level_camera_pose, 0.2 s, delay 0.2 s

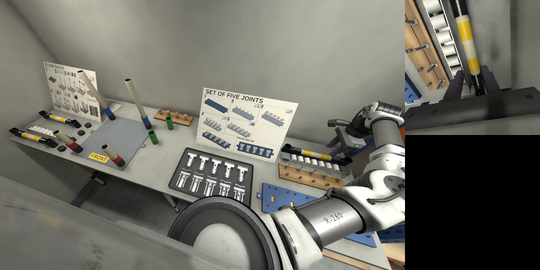R 607 530 352, -1 100 0, 30 0 95, 38. Base. Camera 621, 0 77 64, 100 0 0
R652633338499600500530500595038 B500500500

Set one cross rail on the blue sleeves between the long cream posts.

R645642341500600500530500595038
